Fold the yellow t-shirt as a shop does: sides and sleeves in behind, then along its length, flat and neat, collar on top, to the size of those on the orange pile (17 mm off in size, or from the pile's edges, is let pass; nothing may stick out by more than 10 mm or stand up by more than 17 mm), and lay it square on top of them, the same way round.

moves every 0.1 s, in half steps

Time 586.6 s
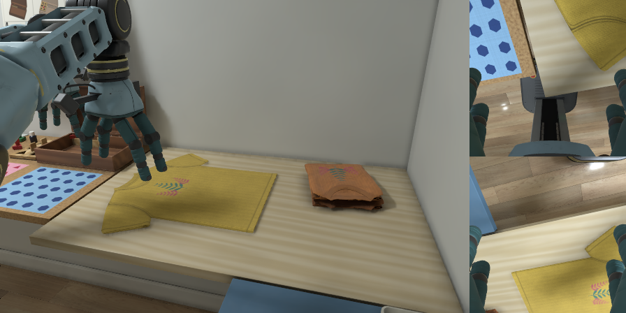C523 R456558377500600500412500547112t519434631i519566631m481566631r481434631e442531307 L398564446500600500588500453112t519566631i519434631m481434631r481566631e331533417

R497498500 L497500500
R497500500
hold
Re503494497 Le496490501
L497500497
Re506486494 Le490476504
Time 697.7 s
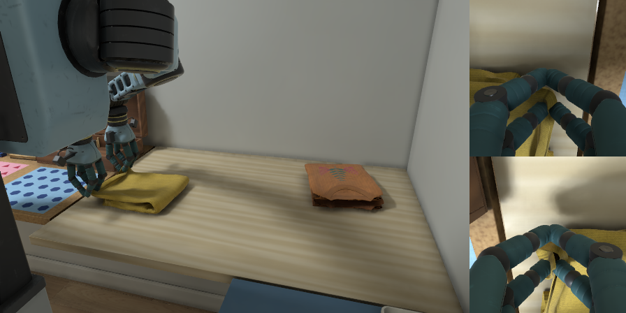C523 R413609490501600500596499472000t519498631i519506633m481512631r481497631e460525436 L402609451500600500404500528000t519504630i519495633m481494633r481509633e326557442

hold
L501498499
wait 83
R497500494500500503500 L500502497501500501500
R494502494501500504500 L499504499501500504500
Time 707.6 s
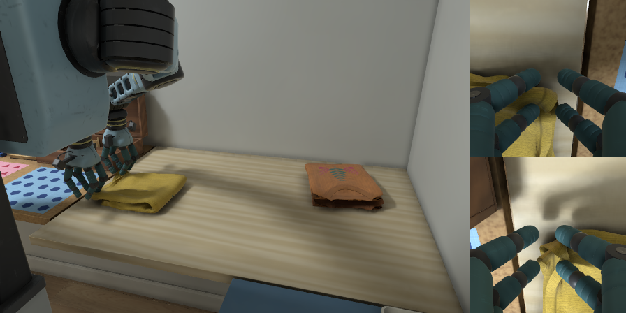C523 R410611490495600502596505472015t519484631i519515631m481516631r481483631e460527436 L400611452495600502404495528015t519516631i519485631m481483631r481517630e327557442

Rr500498500 Lm500498500r500502500
hold
R500496497m500499500
L499498499
R500492497 L499494499
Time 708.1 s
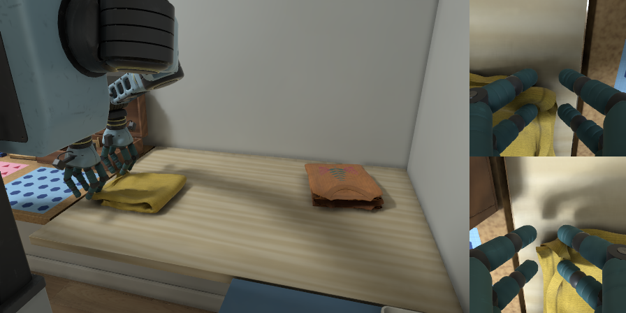C523 R410611490495600502596505472017t519483631i519516631m481517631r481483631e460527436 L399611452495600502404495528018t519517631i519483631m481482631r481518631e327557442

R500490497 L499490499
R503482497 L503482497
R503476497m500501500 L503478497
R507470496 L507472496
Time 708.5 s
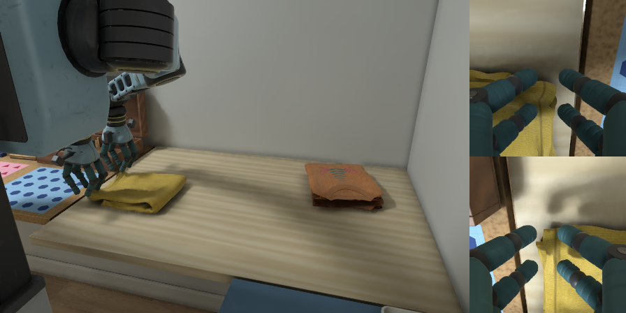C523 R410608490495600502596505472017t519483631i519516631m481517631r481483631e461526436 L399608452495600502404495528018t519517631i519483631m481482631r481518631e326557442

R509466494 L509468497
R516464493 L517464495
R520464492 L521464493
R518474493 L518474493
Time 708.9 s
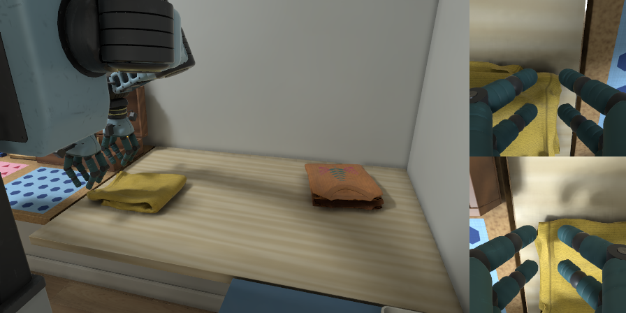C523 R412603489495600502596505472017t519483631i519516631m481517631r481483631e466521438 L401603452495600502404495528018t519517631i519483631m481482631r481518631e329557444

hold
hold
hold
R510496493t500497500i500504500m500503500r500497500 L511498497t500503500i500497500m500497500r500503500
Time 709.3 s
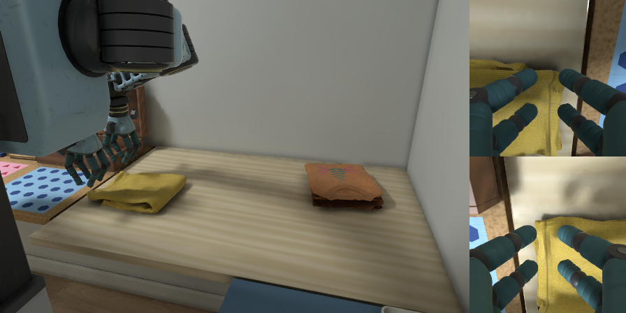C523 R413602489495600502596505472017t519483631i519516631m481517631r481483631e468520438 L403602451495600502404495528018t519517631i519483631m481482631r481518631e330557445

R521494487 L523494497499500499500
R533492482499500499500i500503500r500498500 L535492496
R538494479 L541492496
R543492478 L548492495500500497500i500499500
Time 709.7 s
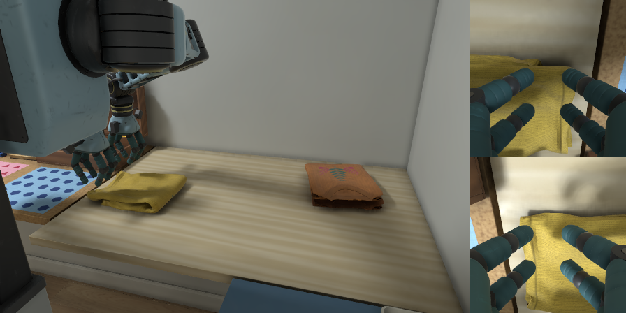C523 R417601487496600501596505472024t519480631i519520631m481520631r481480631e473518438 L407601451496600501404495528023t519520631i519481631m481480631r481520631e335558446

R550492476500500497500 L552492496
R557492472499500496500 L562492495499500496500
R567494471499500496500 L571494492
R572496471499500496500 L576496489499500496500
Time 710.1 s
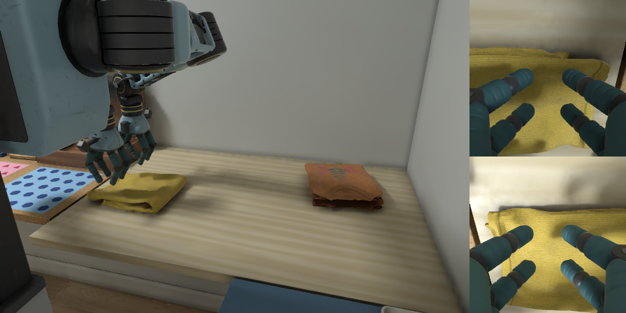C523 R428600482498600501596503472024t519480631i519520631m481520631r481480631e483515438 L419600450497600500404497528024t519520631i519480631m481480631r481520631e345560447

R577498470499500496500 L581498485500500494500
R581498471 L582498481
R584500471497500497500 L582500478
R581504474 L581504477
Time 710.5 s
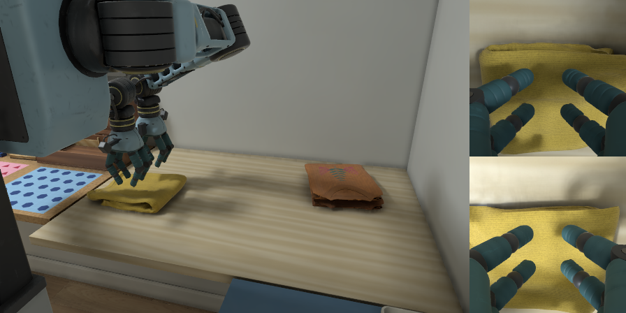C523 R442599477499600501596501472024t519480631i519520631m481520631r481480631e495512434 L433600447499600500404499528024t519520631i519480631m481480631r481520631e358562447

R577508475 L577508475
R568512478 L568510478
R558514482 L557512481
R544516485 L543516486
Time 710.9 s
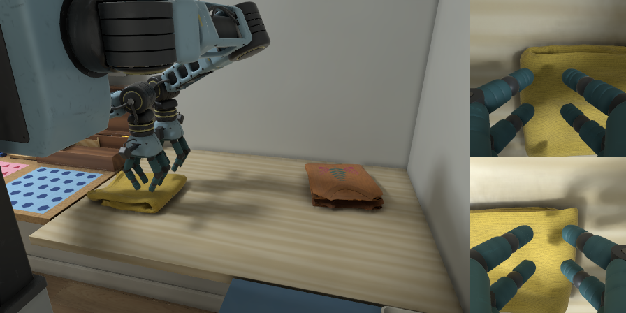C523 R454602474499600500596501472024t519480631i519520631m481520631r481480631e505511430 L445602444499600500404499528024t519520631i519480631m481480631r481520631e370561446

R531518489 L531518489
R523522492 L523522492
R516524493 L516524493
R510518496 L509518497
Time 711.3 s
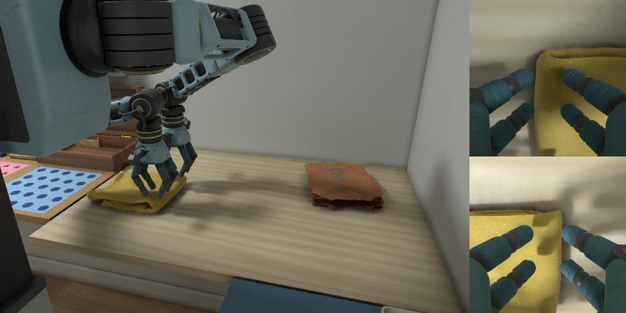C523 R458606472499600500596500472024t519480631i519520631m481520631r481480631e508513428 L449606443499600500404499528024t519520631i519480631m481480631r481520631e374562444

hold
L499502499
hold
hold
hold
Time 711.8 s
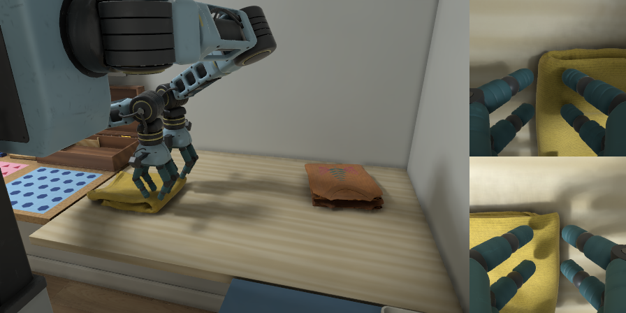C523 R458606472500600500596500472024t519480631i519520631m481520631r481480631e508513428 L450606443500600500404500528024t519520631i519480631m481480631r481520631e374562444

hold
R497500500 L497498500
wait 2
R497498497
R497498497
hold
R499500499
R500504497 L501504499
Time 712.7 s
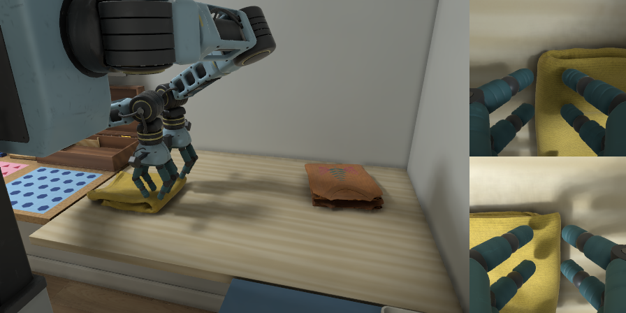C523 R458606472500600500596500472024t519480631i519520631m481520631r481480631e508513428 L449606443500600500404500528024t519520631i519480631m481480631r481520631e374562444

R503510494 L503510500
R503518494 L501518499
R501522496 L501522499
R499524499 L500524497
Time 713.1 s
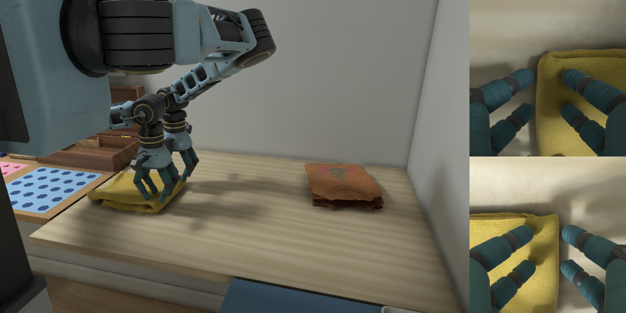C523 R459609472500600500596500472024t519480631i519520631m481520631r481480631e508515428 L450609443500600500404499528024t519520631i519480631m481480631r481520631e374562443

R499522499 L499522499
R499520499 L499520499
R497518497 L497518500
R499514499 L499514499
